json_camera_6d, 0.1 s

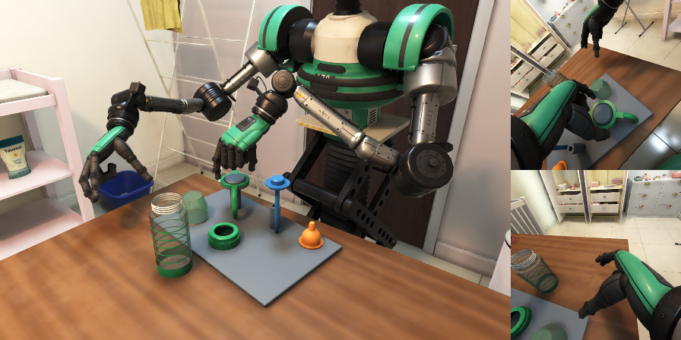R -281 33 761, 45 89 -10, -72 29 -63, 96, tips 15 -12 123, 23 106 124, 6 106 125, -10 40 67, -21 39 59. L -47 0 833, -7 86 50, 86 -21 47, 49, tips 15 -3 125, 15 -90 126, 6 -43 74, -10 -40 66, -21 -39 59. Base. Camera 461, -1 -91 -42
{"right": {"position": [-0.281, 0.033, 0.761], "rotation": [0.526, -0.354, -0.773, -0.722, 0.294, -0.626], "gripper": 0.096, "thumb": [0.015, -0.012, 0.123], "index": [0.023, 0.106, 0.124], "middle": [0.006, 0.106, 0.125], "ring": [-0.010, 0.040, 0.067], "little": [-0.021, 0.039, 0.059]}, "left": {"position": [-0.047, 0.000, 0.833], "rotation": [-0.513, -0.463, 0.723, 0.856, -0.210, 0.472], "gripper": 0.049, "thumb": [0.015, -0.003, 0.125], "index": [0.015, -0.090, 0.126], "middle": [0.006, -0.043, 0.074], "ring": [-0.010, -0.040, 0.066], "little": [-0.021, -0.039, 0.059]}, "base": [0.000, 0.000, 0.000]}

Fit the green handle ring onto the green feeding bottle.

{"right": {"position": [-0.281, 0.033, 0.762], "rotation": [0.526, -0.354, -0.773, -0.722, 0.294, -0.626], "gripper": 0.096, "thumb": [0.015, -0.012, 0.123], "index": [0.023, 0.106, 0.124], "middle": [0.006, 0.106, 0.125], "ring": [-0.010, 0.040, 0.067], "little": [-0.021, 0.039, 0.059]}, "left": {"position": [-0.048, 0.015, 0.840], "rotation": [-0.515, -0.459, 0.724, 0.855, -0.211, 0.474], "gripper": 0.052, "thumb": [0.015, 0.000, 0.124], "index": [0.015, -0.093, 0.125], "middle": [0.006, -0.043, 0.074], "ring": [-0.010, -0.040, 0.066], "little": [-0.021, -0.039, 0.059]}, "base": [0.000, 0.000, 0.000]}
